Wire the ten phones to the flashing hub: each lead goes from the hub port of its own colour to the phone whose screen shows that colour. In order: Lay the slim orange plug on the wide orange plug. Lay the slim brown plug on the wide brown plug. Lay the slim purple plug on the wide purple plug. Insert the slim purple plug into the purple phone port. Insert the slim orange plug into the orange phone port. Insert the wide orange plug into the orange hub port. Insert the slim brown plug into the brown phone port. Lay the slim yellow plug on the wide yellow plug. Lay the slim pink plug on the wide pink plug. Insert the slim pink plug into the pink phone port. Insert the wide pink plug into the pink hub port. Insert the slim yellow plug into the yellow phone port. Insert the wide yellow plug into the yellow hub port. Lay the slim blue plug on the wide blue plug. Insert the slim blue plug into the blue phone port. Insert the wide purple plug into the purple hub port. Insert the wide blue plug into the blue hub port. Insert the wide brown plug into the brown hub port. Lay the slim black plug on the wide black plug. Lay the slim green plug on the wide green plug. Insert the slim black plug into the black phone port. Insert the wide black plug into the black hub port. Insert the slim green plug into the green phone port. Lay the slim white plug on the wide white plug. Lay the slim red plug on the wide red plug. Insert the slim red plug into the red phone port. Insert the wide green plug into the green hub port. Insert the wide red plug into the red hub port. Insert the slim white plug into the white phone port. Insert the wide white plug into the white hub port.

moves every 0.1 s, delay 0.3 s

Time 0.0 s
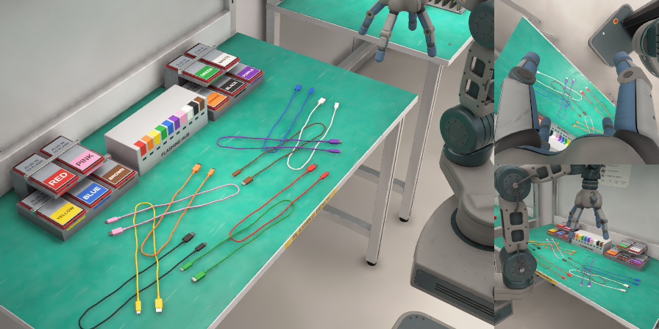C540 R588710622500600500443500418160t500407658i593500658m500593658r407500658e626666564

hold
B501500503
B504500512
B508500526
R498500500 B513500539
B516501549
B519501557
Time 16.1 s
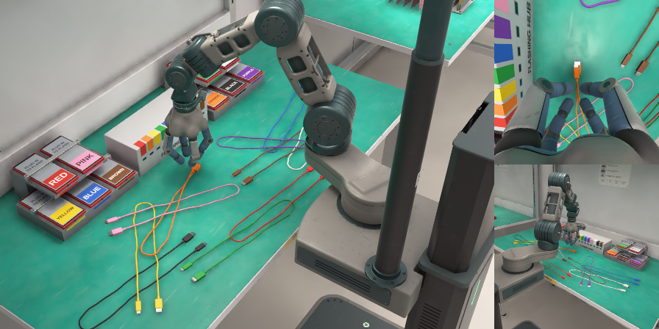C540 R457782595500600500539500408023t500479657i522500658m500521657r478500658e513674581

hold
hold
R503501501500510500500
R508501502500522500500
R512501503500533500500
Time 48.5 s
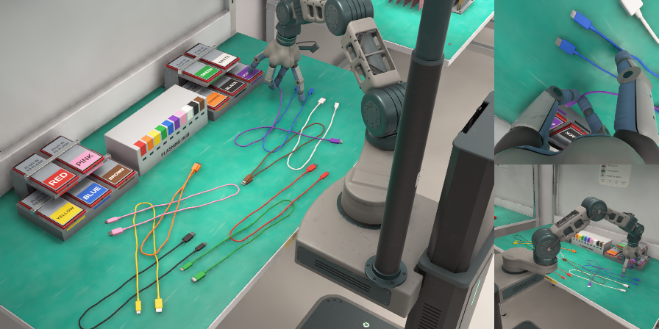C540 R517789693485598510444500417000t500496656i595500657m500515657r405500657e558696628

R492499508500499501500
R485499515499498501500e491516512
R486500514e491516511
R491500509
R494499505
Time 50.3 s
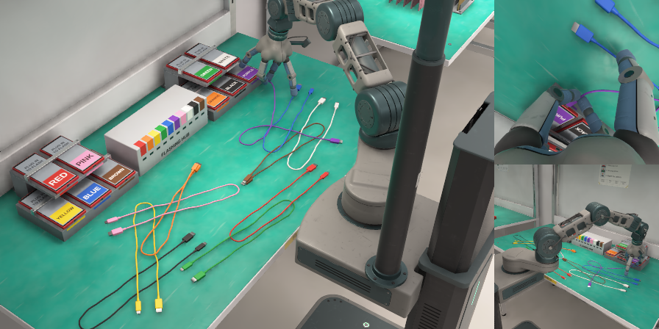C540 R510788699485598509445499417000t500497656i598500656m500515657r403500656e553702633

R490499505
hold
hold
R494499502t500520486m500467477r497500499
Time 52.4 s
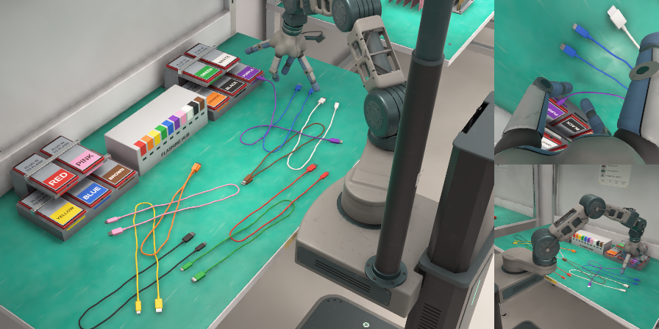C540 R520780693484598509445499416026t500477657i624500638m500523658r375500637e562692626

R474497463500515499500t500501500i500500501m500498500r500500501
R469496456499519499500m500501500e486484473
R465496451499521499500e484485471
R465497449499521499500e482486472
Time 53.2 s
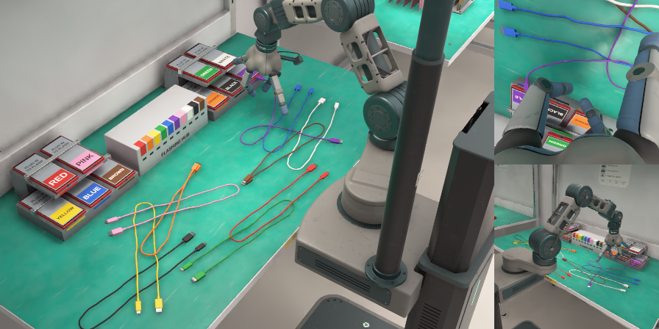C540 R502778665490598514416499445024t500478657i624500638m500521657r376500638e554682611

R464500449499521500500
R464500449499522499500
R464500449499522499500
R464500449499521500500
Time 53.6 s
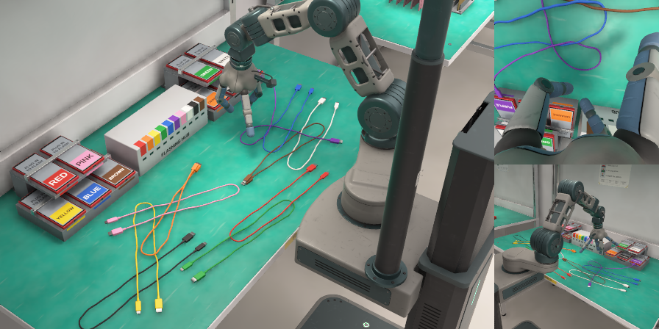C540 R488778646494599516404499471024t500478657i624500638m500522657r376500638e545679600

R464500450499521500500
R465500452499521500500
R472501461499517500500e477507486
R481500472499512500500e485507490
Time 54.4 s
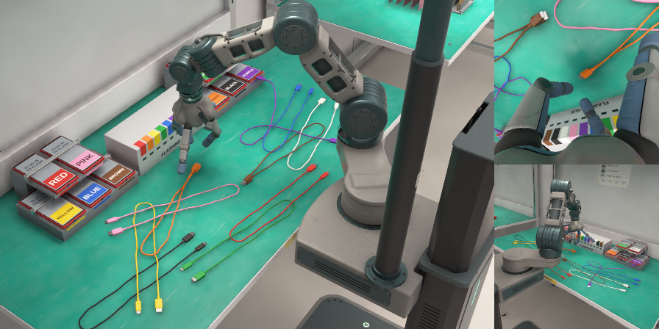C540 R462778606504599514404500529024t500478657i624500638m500522657r376500638e523682586

R499500500500500501500
hold
hold
hold
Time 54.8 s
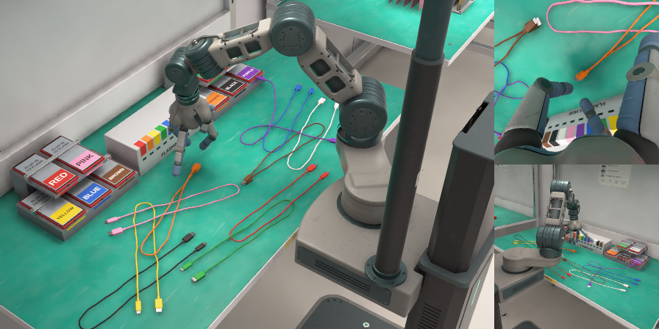C540 R460778604505599513405500531024t500478657i624500638m500522657r376500638e521683585

R498509492
R496519484500501500500
R495529482500502499500
R496533486
R497529492
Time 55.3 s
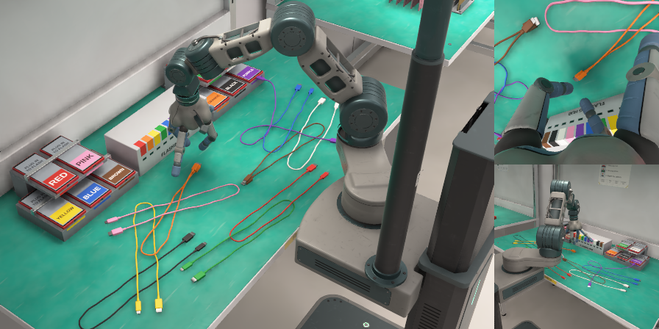C540 R460780603504599513405500531024t500478657i624500638m500522657r376500638e521683585

R499520497
R500511500
R501506501
hold
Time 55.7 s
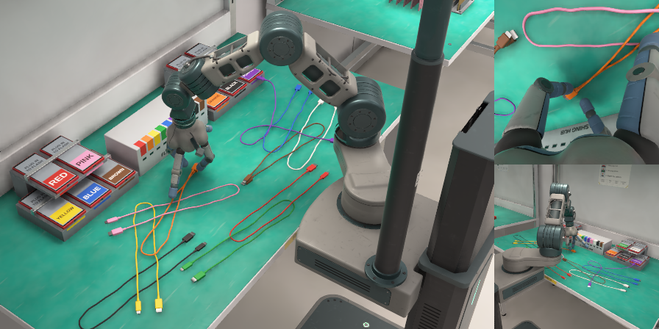C540 R458792597505599513406501533024t500478657i624500638m500522657r376500638e514688582

R500501500
hold
Rt500505500m500496500
hold
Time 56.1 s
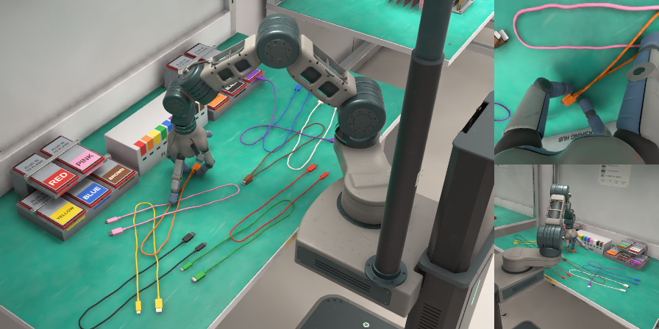C540 R458795597505599513406500533024t500478657i624500638m500522657r376500638e513689583

Rt500505500m500496500
Rt500505500m500496500
Rt500505500m500496500
Rt500505500m500496500
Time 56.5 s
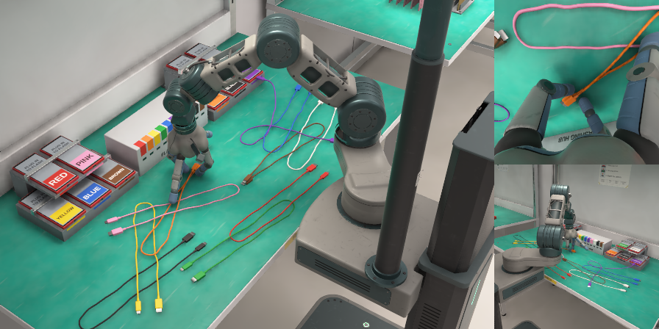C540 R458796597505599513406500533017t500483657i624500638m500518657r376500638e513689583

Rt500505500m500496500
Rt500505500m500495500
Rt500506500m500495500
Rt500505497m500494497
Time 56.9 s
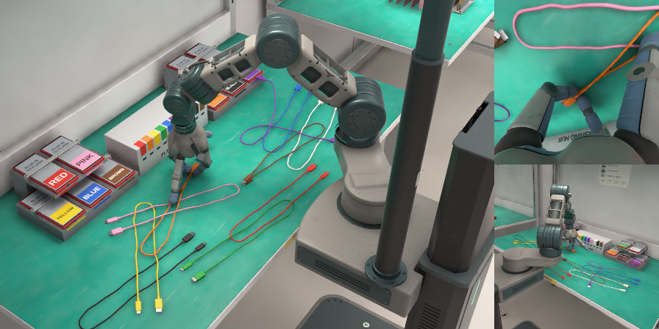C540 R458796597505599513406500533007t500488658i624500638m500514657r376500638e513689583

Rt500515491i497500503m500479488r503500503
Rt500523485i494500506m500467477r506500506
Rt500525483i493500506m500465474r507500506
Ri492500506r508500506
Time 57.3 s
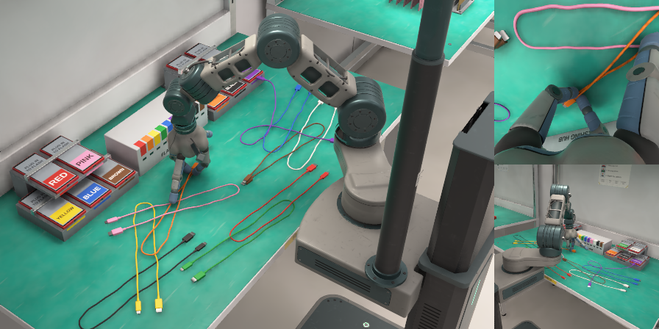C540 R458795597505599513406500533001t500492658i624500638m500512658r376500638e513689583

Rt500524484i493500506r507500505
Rr507500505
Ri493500505r507500505
R501499502i493500506r507500505
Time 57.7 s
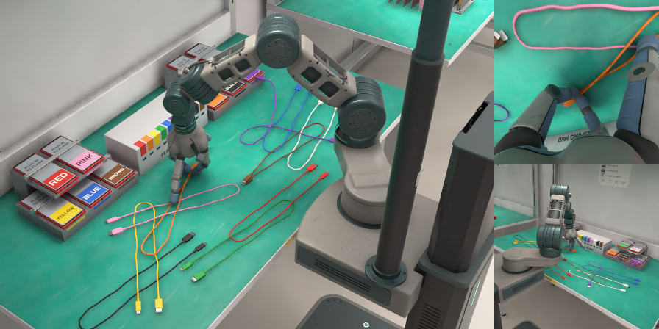C540 R458795597505599513406500533000t500492657i622500640m500511657r383500644e513689583

R503488504501498500500r507500504
R508477510501494500500
R520476523501483500500i493500505r503500502
R532481537501473499500i494500504r504500502
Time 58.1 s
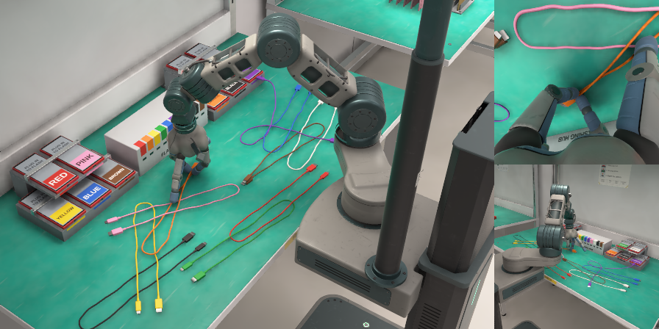C540 R458795597505599512405500533000t500492657i619500643m500511657r393500651e513689583

R539488546502467499500e543488515
R541493549502464500500i494500504r502500501
R542497550501464500500i494500504r502500501
R542499551501464500500
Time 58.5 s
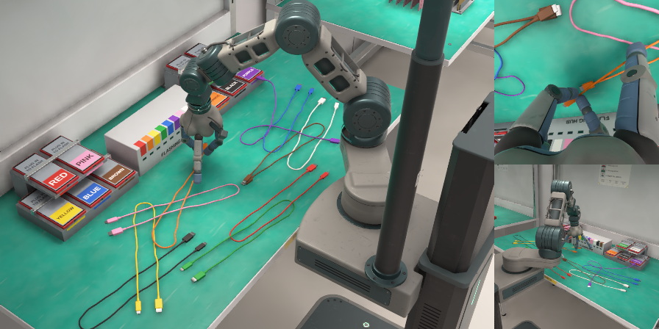C540 R468786609501599515400500504000t500493657i610500649m500511657r398500654e524682586

R542501550501464500500i498500501
R540502550502464501500
R532505549501467501500
R521506546501472501500i499500500r501500500
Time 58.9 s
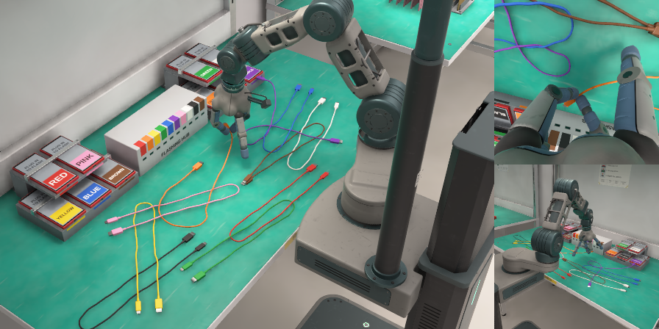C540 R485785631492599515412500453000t500493657i604500653m500511657r400500655e541679594

R502507535501483500500
R488507523501493500500i497500501r502500500
R484505512i496500502
R490503506i495500502
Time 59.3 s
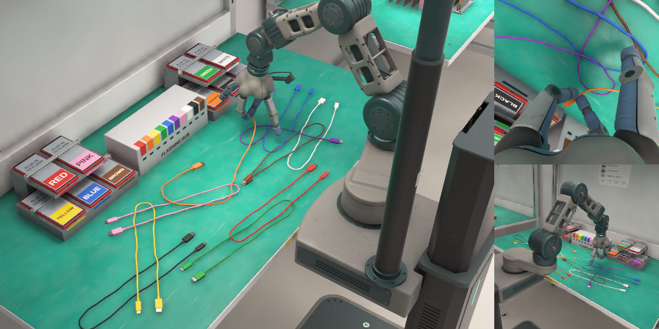C540 R496786649486598511438500421000t500493657i604500653m500511657r401500655e551680605

R496501503
hold
hold
hold
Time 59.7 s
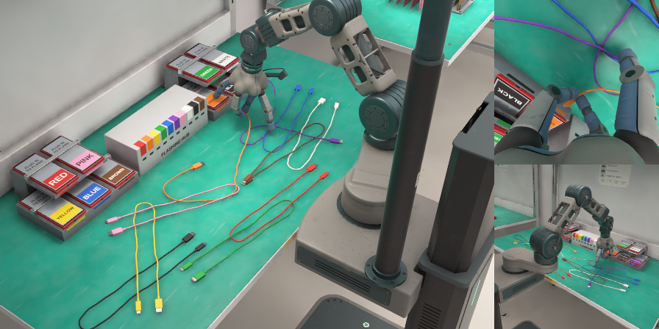C540 R492789656485598511443500418000t500493657i599500655m500511657r403500655e547684609

hold
R491500507500499500500
R484500514e489513510
R484501513
R490500509500500500500
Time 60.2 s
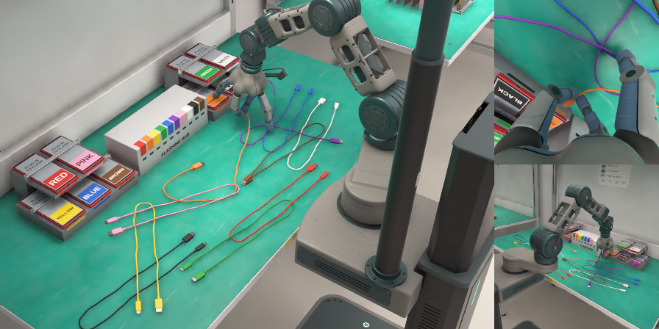C540 R491789656485598511443500418000t500493657i598500655m500511657r403500655e546684610

R493499505
R495500503
hold
R497499503
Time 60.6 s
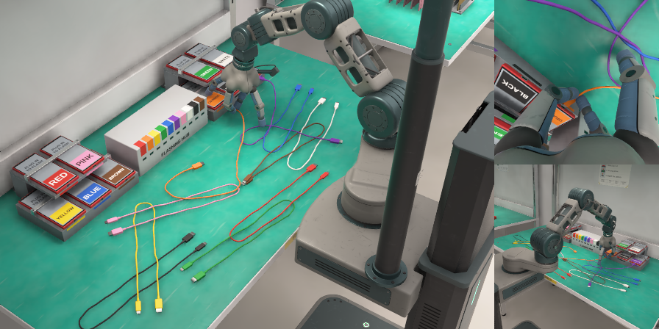C540 R485789661485598510444500417000t500493657i598500655m500511657r403500655e542689613

hold
hold
R496498503
R495497503
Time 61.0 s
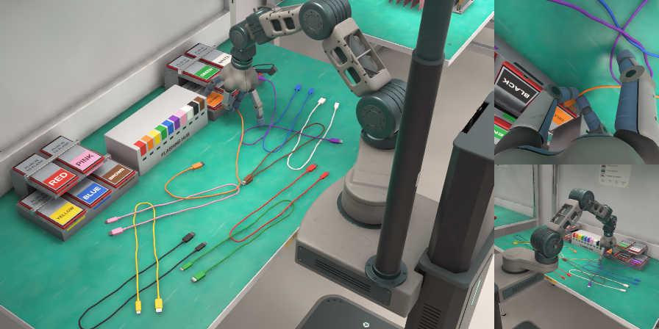C540 R485789661485598510444500417000t500493657i598500655m500511657r403500655e541689613

R495497503
hold
hold
hold
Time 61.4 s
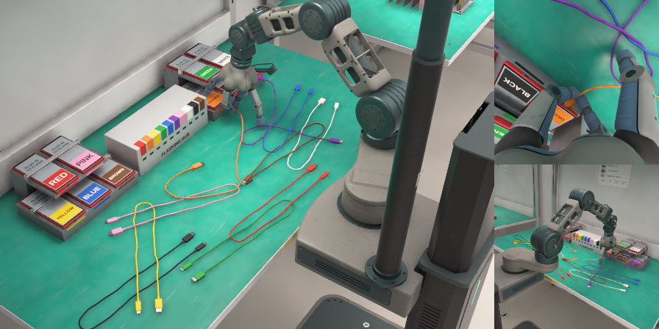C540 R484789662486598510444500417000t500493657i598500655m500511657r403500656e541689614

R494498504
R492498506
R492498506
hold
hold
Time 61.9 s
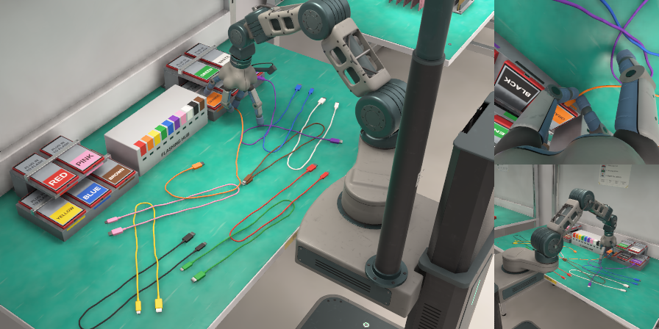C540 R484788662486599510444500417000t500493657i598500655m500511657r405500656e541689614

R492498505
R491498506
hold
hold
R493498505t500521486i502500499m500469478r493500497
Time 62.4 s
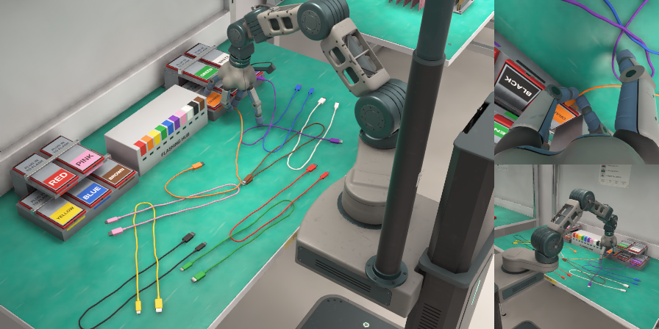C540 R484788662486599509444500417000t500493657i598500655m500511657r407500657e540690614

R495498504t500509493i511500494m500482489r486500494
R496498503t500495499i520500488m500500498r475500486
R498497502t500491500m500506500r477500487
R498497502t500490501i513500491m500508501r476500486
R500496500t500494501i510500492m500507501r474500483
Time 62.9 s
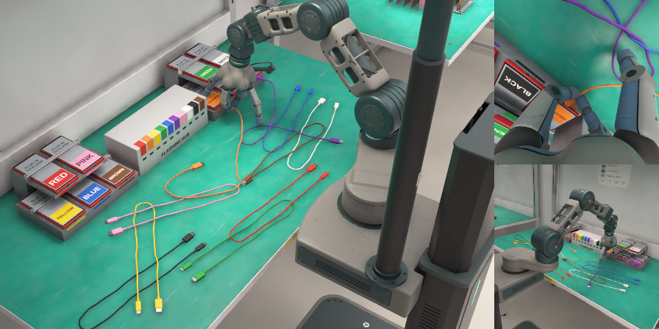C540 R484788662486599509444500417000t500492657i599500655m500511657r407500657e540690614

R504495497m500503500r472500481
R509492494t500495500m500505500r471500478
R515485489r473500478
R519480487t500497500r475500477
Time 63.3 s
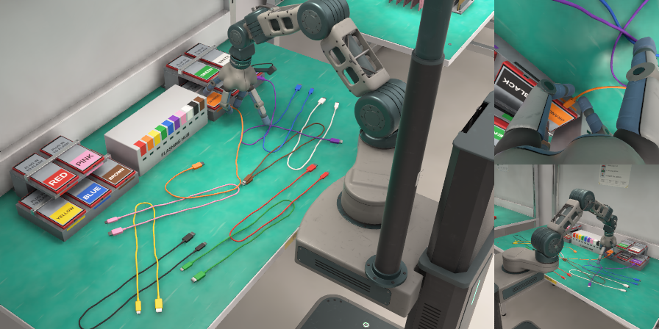C540 R485789662487599509444500417016t500482657i620500642m500518657r400500655e541689614

R516479489r477500478
R512484491r481500479
R506492495r498500498
R502497498r507500508
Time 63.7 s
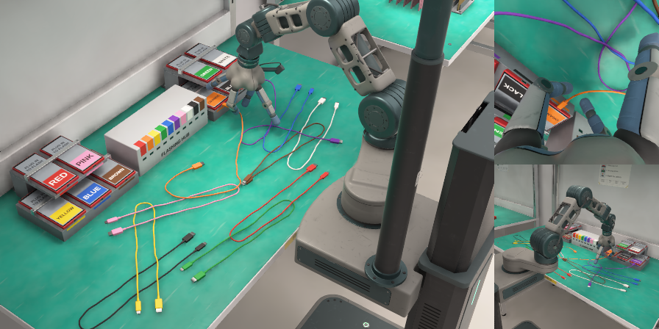C540 R491784657486599510444500417025t500478657i623500639m500522657r380500641e547684610

Rr508500508
Rr506500506
R500500499499501500500t500505500m500495500
R496498493500509500500
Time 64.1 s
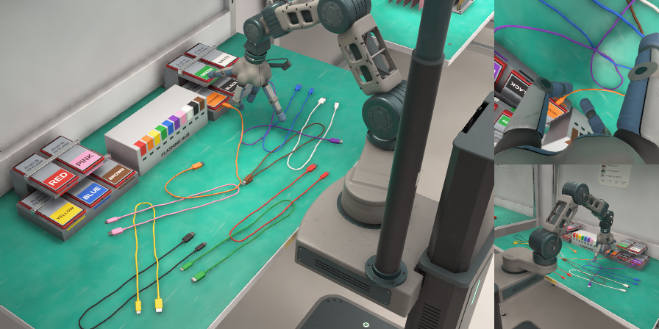C540 R494780655485598511444500417026t500478657i624500639m500522657r370500632e551681606

R491497485500518500500t500505500m500495500
R484495475500528500500t500505500m500495500
R480494470500536500500t500505500m500495500
R479495467500540499500t500508496i498500501m500488494r502500502
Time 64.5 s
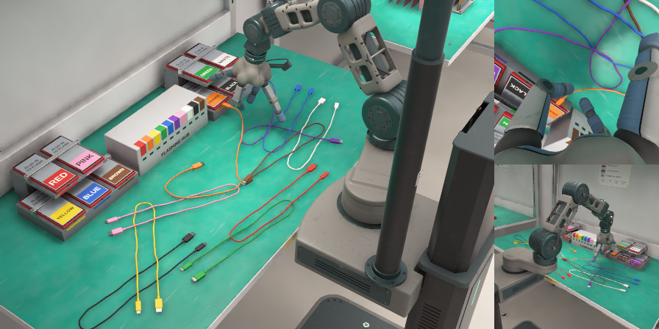C540 R494780654485598511440500420019t500481658i624500639m500519658r375500637e551680606

R479497465500542499500t500501499i501500500m500498499r500500501e478502483
R478498465500543500500t500508496i497500502m500487493r503500503
R478499466500543500500t500513493i494500505m500480488r507500506
R477500466500543500500t500516490m500477484
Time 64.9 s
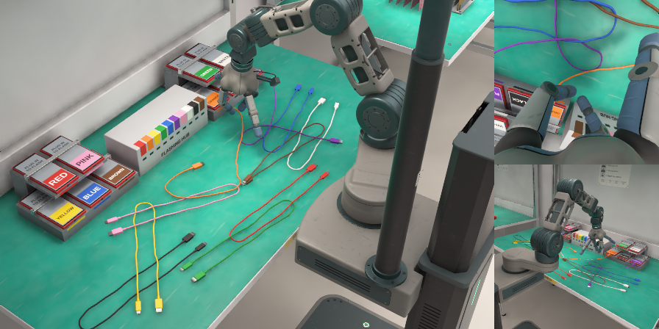C540 R487778642492598516409500458005t500488657i623500639m500512656r376500638e545678599

R477501466500543500500t500496502i503500498m500505503r498500498
R478500466500542500500t500494503i506500495m500508504r494500495
R480500467500541500500t500494503m500508504
R483500473500534500500i502500498
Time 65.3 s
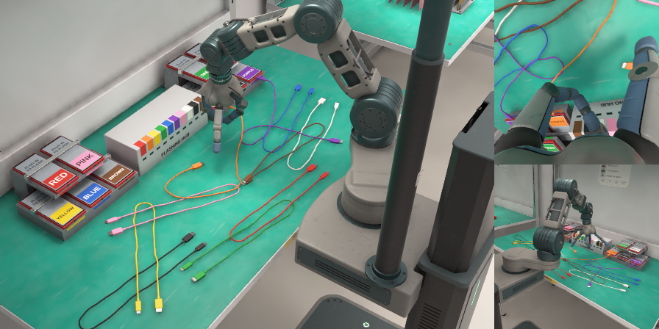C540 R478777627504598518402500520000t500492654i618500643m500506653r381500643e534679592

R488500481500525500500t500499501m500502501
R492500489499515500500
R496500493499508500500t500501500
R498500497500504501500m500499500
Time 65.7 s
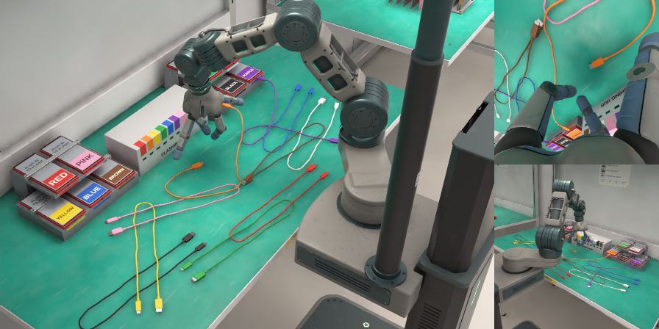C540 R470777614513598514429500571008t500486657i624500638m500513657r376500638e523682588

hold
R500500500500500500500
hold
hold
